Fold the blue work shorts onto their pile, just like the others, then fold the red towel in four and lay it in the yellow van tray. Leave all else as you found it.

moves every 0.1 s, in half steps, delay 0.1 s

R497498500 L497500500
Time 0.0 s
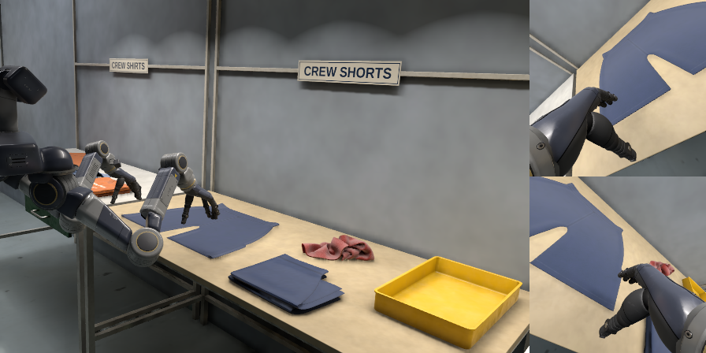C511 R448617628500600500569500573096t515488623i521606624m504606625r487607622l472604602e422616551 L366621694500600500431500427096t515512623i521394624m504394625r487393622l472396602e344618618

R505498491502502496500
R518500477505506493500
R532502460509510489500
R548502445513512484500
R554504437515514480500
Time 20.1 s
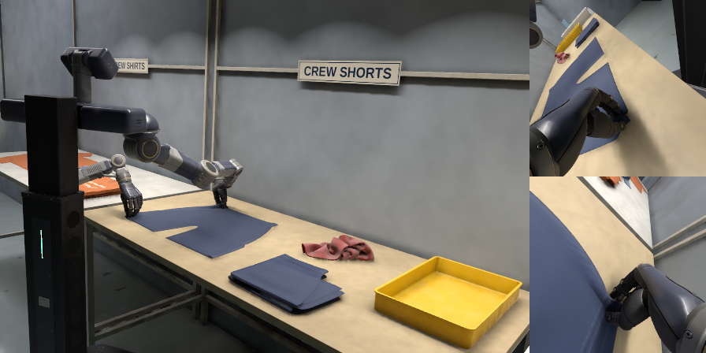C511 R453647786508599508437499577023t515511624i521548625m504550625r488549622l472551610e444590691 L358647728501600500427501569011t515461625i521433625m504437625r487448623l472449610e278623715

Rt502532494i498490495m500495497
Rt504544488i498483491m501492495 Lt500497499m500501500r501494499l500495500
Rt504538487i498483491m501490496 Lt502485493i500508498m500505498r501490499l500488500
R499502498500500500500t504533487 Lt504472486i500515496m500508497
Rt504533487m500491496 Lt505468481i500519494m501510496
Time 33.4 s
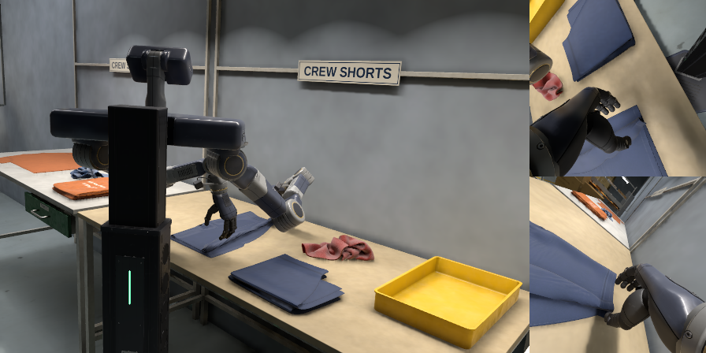C511 R513628719483595524437471572064t515507624i521587625m504587625r487587622l472590609e526607618 L463626628465588532421454541065t515493624i521413625m504413626r487413622l472410609e399594658

R446498470484500487500e508496494 L460482546500470484500i500499500e437512518
R447498471484500487500 L460482549500470484500
R449498473483500486500 L461484550500470484500
R451498473483500486500 L460486549500472484500
R454498473483500486500 L460488552501472486500
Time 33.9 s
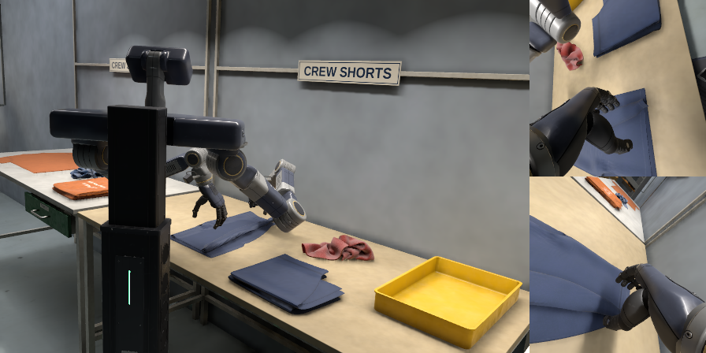C511 R500628711496599510435490575070t515504624i521589625m504589625r487590622l472592608e527606616 L453621642471593522407467517071t515496624i521411625m504411625r487410621l472409609e382599662

R457498476483500486500 L458488553501470486500
R458498478483498486500 L458490553500470484500
R462498480483498486500 L460490555500472484500
R465500480484500487500 L460492555500472484500
R471500480484500487500e502476530 L458494556500470484500
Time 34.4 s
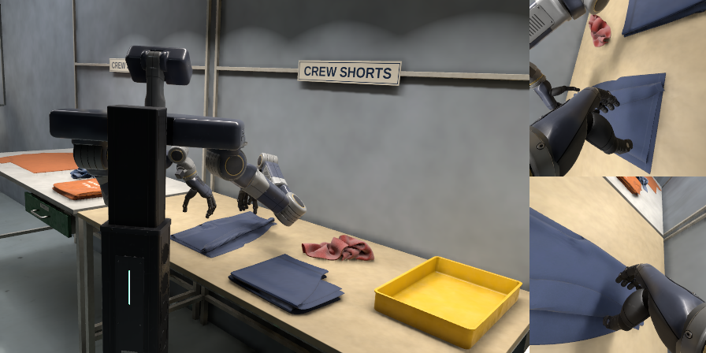C511 R489628705510599493434512575070t515504624i521589625m504589625r487590622l472592608e527602622 L442619657480597515402481490071t515496624i521411625m504411625r487410621l472409609e365605659

R475500482484500487500 L458496556500470487500
R477498485484500487500 L460496555500470487500e454514476
R480500485489500491500 L464498551499470490500
R486502486493500495500 L467500548501468494500
R488504486495500497500 L469500547501468494500
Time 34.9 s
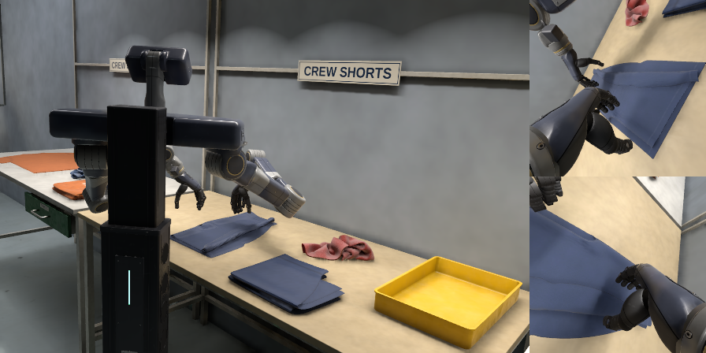C511 R484629700520596481437528572070t515504624i521589625m504589625r487590622l472592608e527597629 L432618672488599510408492462071t515496624i521411625m504411625r487410621l472409609e352610652

R487504487496500495500 L469500547501468494500
R487506487496500495500 L469500547500468497500
R488508489496500495500 L467502548500466497500
R488508489496500495500 L469502550501466494500
R488508489496500495500 L469502550501468494500
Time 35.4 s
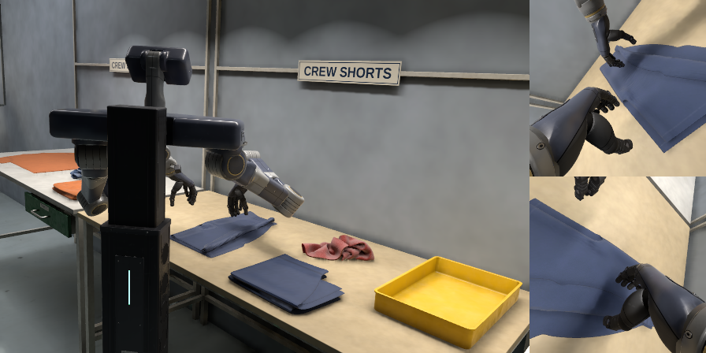C511 R481631697524594477438533571070t515504624i521589625m504589625r487590622l472592608e526597630 L424619685490599506424496436071t515496624i521411625m504411625r487410621l472409609e349612649

R488510489496500495500 L467502551499468496500
R489512491496500495500 L468502553499468496500
R491512489496500495500 L468502553501468494500e493494504
R492514491496500495500 L468504553502466496500
R491514492496500495500 L467504554502466496500
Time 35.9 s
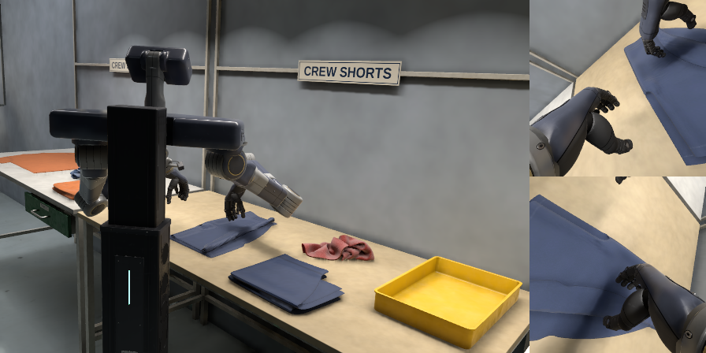C511 R479634695528592473440539570070t515504624i521589625m504589625r487590622l472592608e524598631 L415620700493600503447499415071t515496624i521411625m504411625r487410621l472409609e347612648

R492514494496500495500 L468504555501468494500
R495514494496500495500 L468506555499468496500
R495516494496500495500 L468508555499468496500
R495516494495500497500 L468508555501468494500
R496516495495500497500 L468506555502468496500
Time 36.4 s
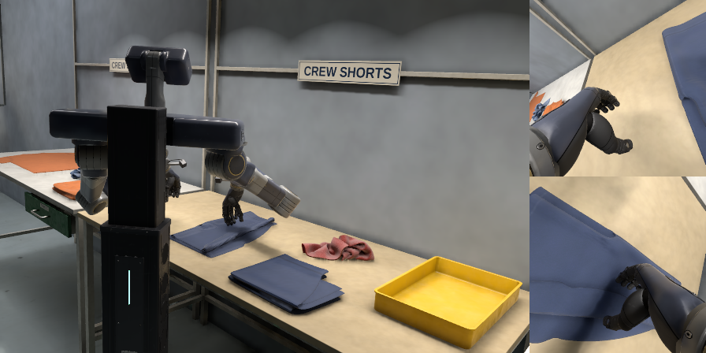C511 R477638693532590470441544568070t515504624i521589625m504589625r487590622l472592608e523599633 L407622716497600500476499403071t515496624i521411625m504410625r487410621l472409609e348611650

R497512497497500497500 L475506545500474497500
R499508498 L482504531500482497500
R499504498499500498500 L489502515502490499500
hold
hold
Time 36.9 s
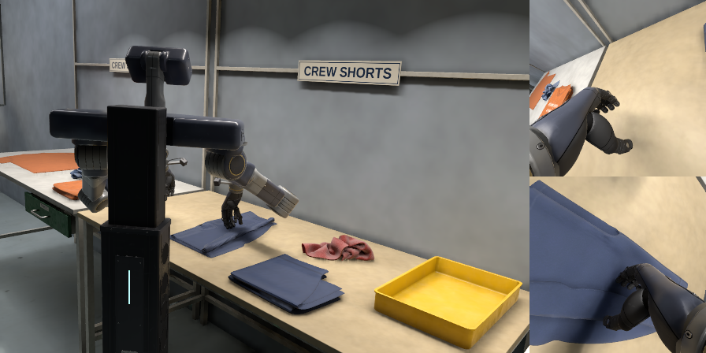C511 R477641693534588467442547567070t515504624i521589625m504589625r487590622l472592608e522599634 L402623725500600500494500400071t515496624i521411625m504410625r487410621l472409609e349609652

hold
hold
hold
R502498499
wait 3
R503498495
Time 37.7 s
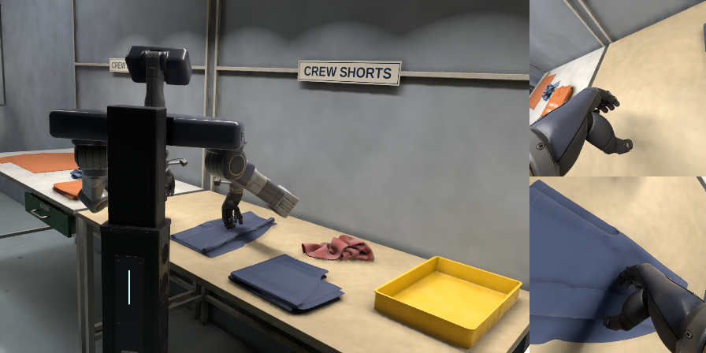C511 R477641693534588467442547567070t515504624i521589625m504589625r487590622l472592608e522599634 L402623725500600500493500400071t515496624i521411625m504410625r487410621l472409609e349609651

R509498489
R514500483
R518500477e515500480
R522498476
R520498478
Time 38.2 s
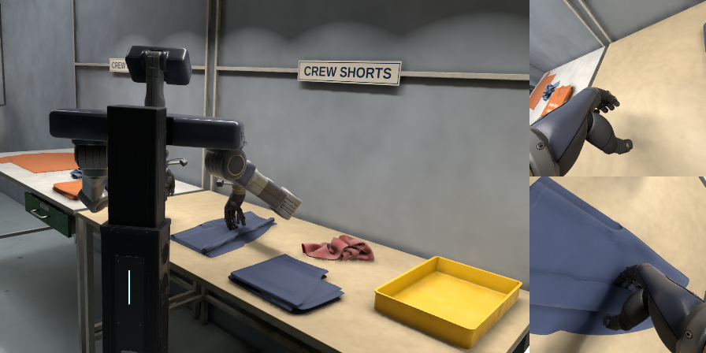C511 R481641689534588467442547567070t515504624i521589625m504589625r487590622l472592608e524600630 L402623725500600500493500400071t515496624i521411625m504410625r487410621l472409609e349609651

R519500476
R520500478
R520498478 L499498498
R519498476
R519498476
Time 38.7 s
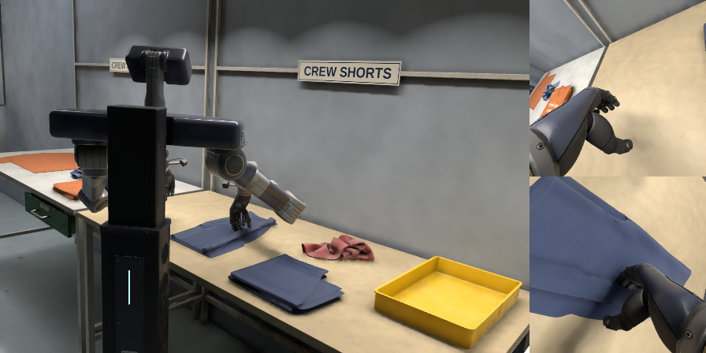C511 R486641684534588467442547567070t515504624i521589625m504589625r487590622l472592608e527601623 L402623725500600500493500400071t515496624i521411625m504410625r487410621l472409609e349609651

R520498478
R520500478
R520500478
R519498476
R519498476
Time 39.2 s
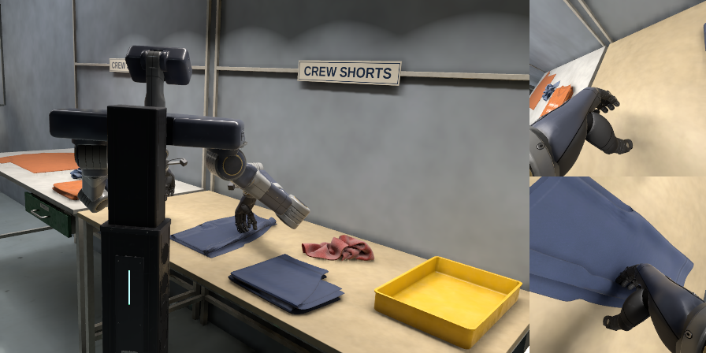C511 R492641678534588467442547567070t515504624i521589625m504589625r487590622l472592608e530603616 L402623725500600500493500400071t515496624i521411625m504410625r487410621l472409609e349609651

R516500482
R511498488
R505498493
hold
hold
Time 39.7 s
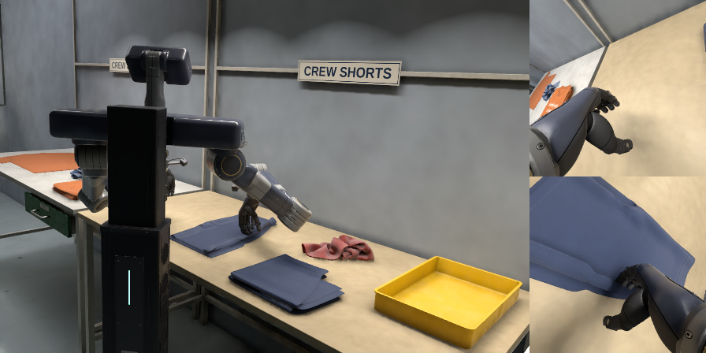C511 R496641675534588467442547567070t515504624i521589625m504589625r487590622l472592608e531603611 L402623725500600500493500400071t515496624i521411625m504410625r487410621l472409609e349609651

hold
R504498492e506494495
R508498488
R514500483
R518500477
R521498475
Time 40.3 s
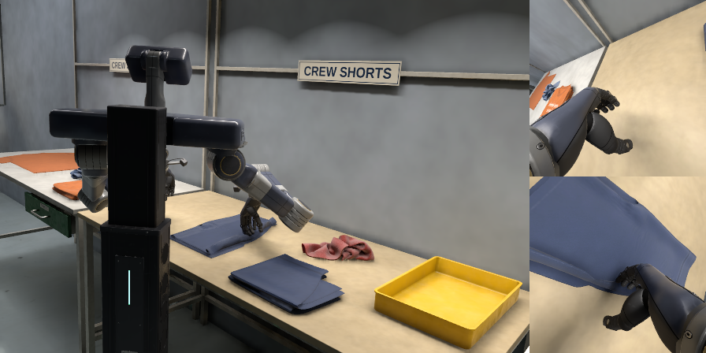C511 R498641672534588467442547567070t515504624i521589625m504589625r487590622l472592608e532603608 L402623725500600500493500400071t515496624i521411625m504410625r487410621l472409609e349609651

R522498476
R519500476
R518500477
R519498476
R519494476
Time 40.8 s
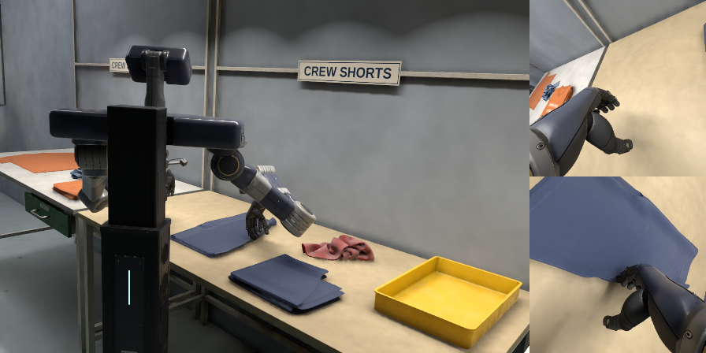C511 R504641666534588467442547567070t515504624i521589625m504589625r487590622l472592608e533604600 L402623725500600500493500400071t515496624i521411625m504410625r487410621l472409609e349609651

R516490476504504502500
R516486476511508504500
R515480480512510505500
R510474484511512504500
R507472486509510505500
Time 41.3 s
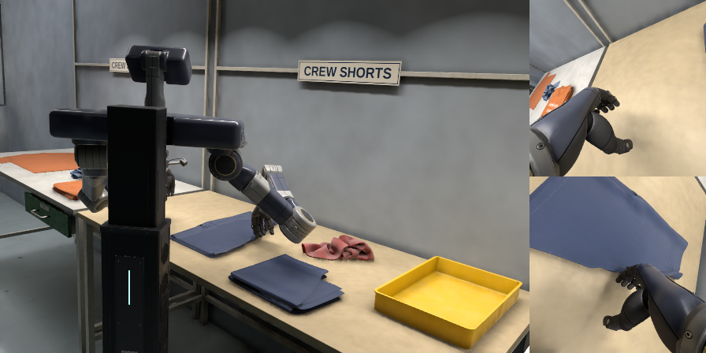C511 R509637661529591472445540573070t515504624i521589625m504589625r487590622l472592608e532606590 L402623725500600500493500400071t515496624i521411625m504410625r487410621l472409609e349609651

R507472486509510505500
R507470489508508504500e503496482
R505470488508508504500
R505476491507506502500
R502484493504504502500
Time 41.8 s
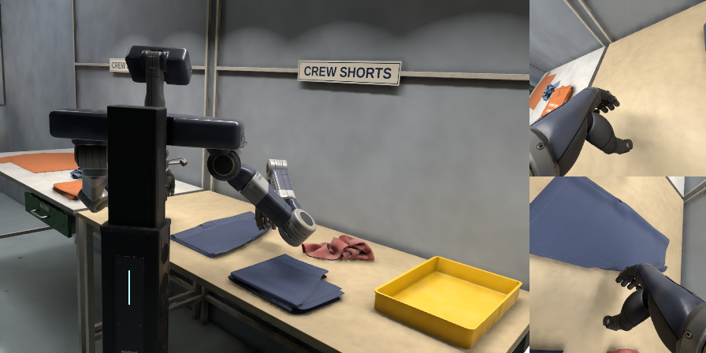C511 R510630658523595478450531581070t515504624i521589625m504589625r487590622l472592608e532606583 L402623725500600500493500400071t515496624i521411625m504410625r487410621l472409609e349609652

R499490496
hold
hold
hold
R489498512501504502500
R475498529504508505500
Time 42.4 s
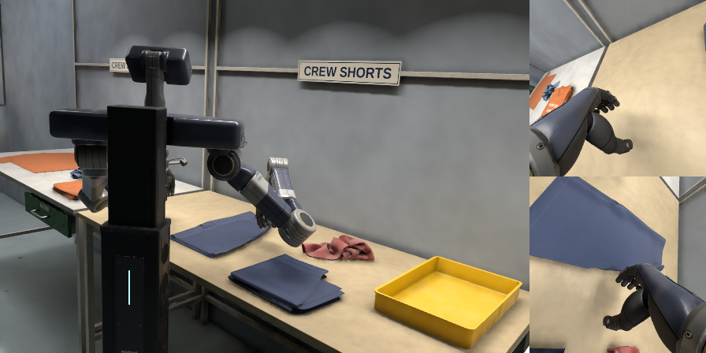C511 R510628657523595479451530582070t515504624i521589625m504589625r487590622l472592608e531606582 L402623725500600500493500400071t515496624i521411625m504410625r487410621l472409609e349609652

R459496545506514508500
R448494556508518509500
R445494562509518508500
R443494563509518508500
R445494562509518508500e493500560
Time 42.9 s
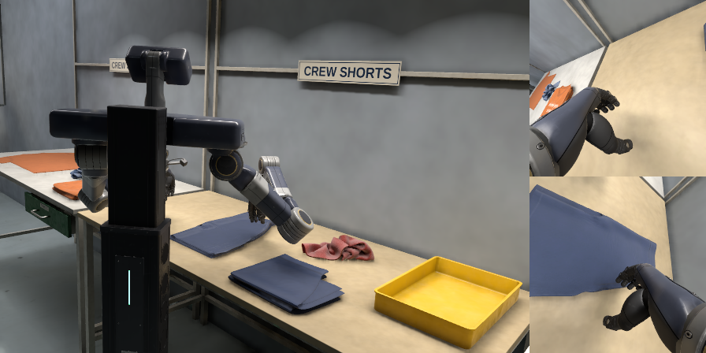C511 R499628670514597481460523589070t515504624i521589625m504589625r487590622l472592608e531608595 L402623725500600500493500400071t515496624i521411625m504410625r487410621l472409609e349609652

R443494560508518509500e492498559
R443494560509518511500e486500558
R445494562511518509500
R445494562509518508500
R443494560509518508500
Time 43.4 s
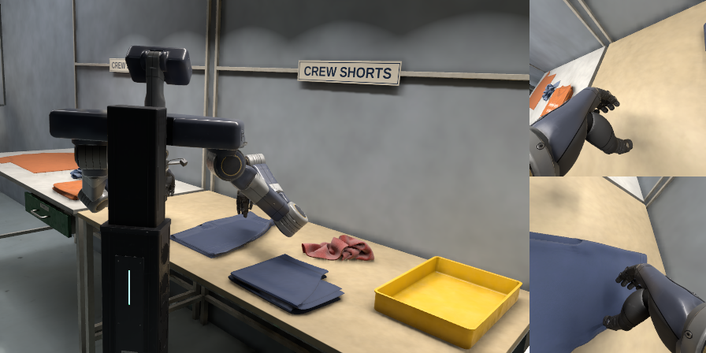C511 R484627688502599487475513596070t515504624i521589625m504589625r487590622l472592608e527608611 L402623725500600500493500400071t515496624i521411625m504410625r487410621l472409609e349609652

R445494562511520509500
R445494562511520509500
R443494560509518508500
R443494560508518509500e471488553
R446494560509518511500e469488550
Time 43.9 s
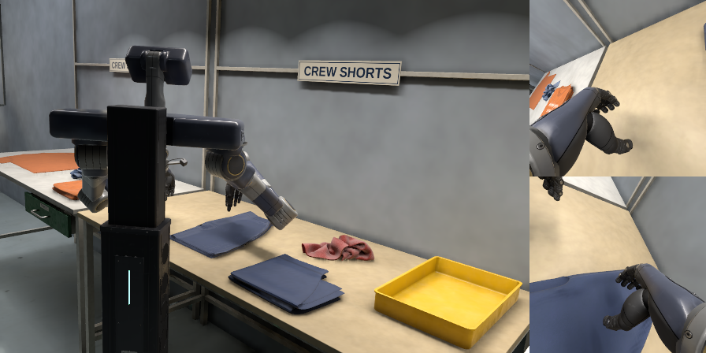C511 R468625706493600496492504600070t515504624i521589625m504589625r487590622l472592608e519607627 L402623725500600500493500400071t515496624i521411625m504410625r487410621l472409609e349609652

R447496558511518509500e466490547
R455496546508514506500e468492540
R469496531507510505500
R484496516
R495498504501502502500
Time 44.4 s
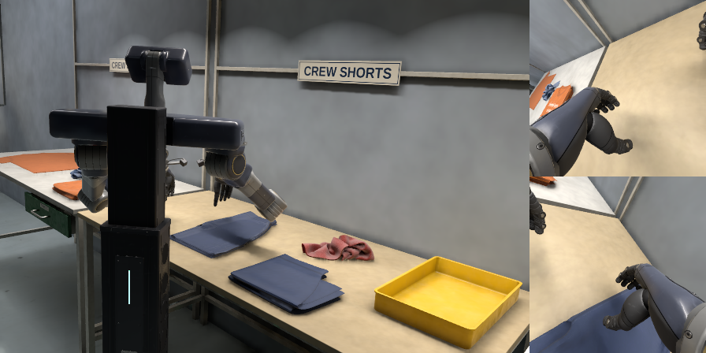C511 R455624721485599504506497600070t515504624i521589625m504589625r487590622l472592608e511604638 L402623725500600500493500400071t515496624i521411625m504410625r487410621l472409609e349609652

hold
hold
hold
hold
B500502497
B498506489
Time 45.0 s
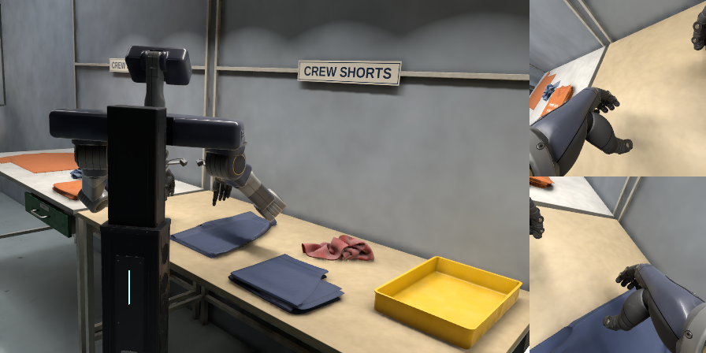C511 R454624721484599504507497600070t515504624i521589625m504589625r487590622l472592608e511604639 L402623725500600500493500400071t515496624i521411625m504410625r487410621l472409609e349609652

B495512476
B493519464
B492525453
B490529444
B489533436
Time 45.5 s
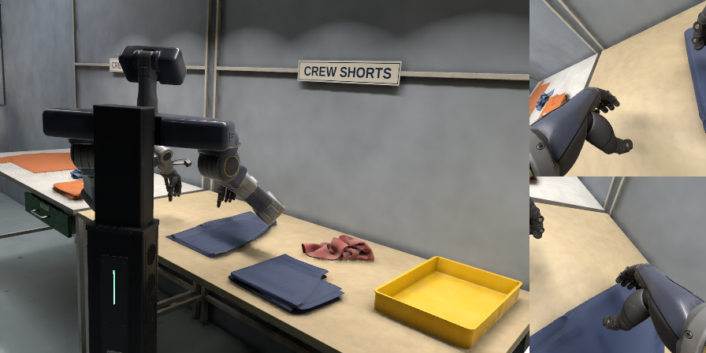C511 R462624715485599506518497598070t515504624i521589625m504589625r487590622l472592608e509604627 L410623724500600500483500401071t515496624i521411625m504410625r487410621l472409609e349609657

B489537430
B488539425
B488540424
B488539425
B488538427
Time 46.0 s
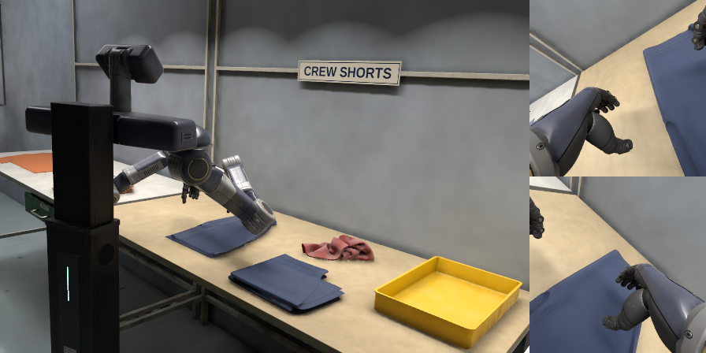C511 R476624695487599510543497590070t515504624i521589625m504589625r487590622l472592608e499604598 L429623718500600500457500410071t515496624i521411625m504410625r487410621l472409609e353609669

B489535431
B490532438
B491528447
B492523457
B494517468
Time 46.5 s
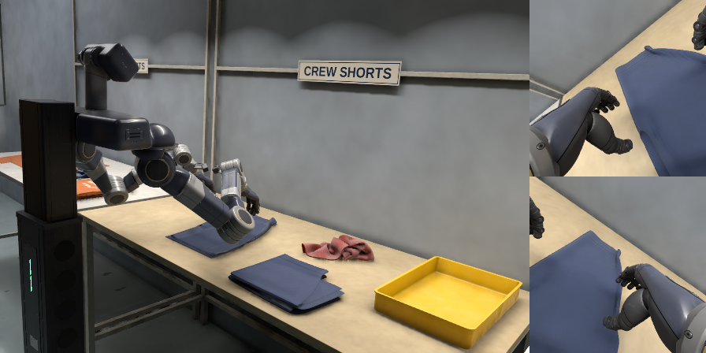C511 R485624674490599513564497577070t515504624i521589625m504589625r487590622l472592608e482604574 L444623708500600500436500423071t515496624i521411625m504410625r487410621l472409609e359609679

B496510479
hold
hold
hold
hold
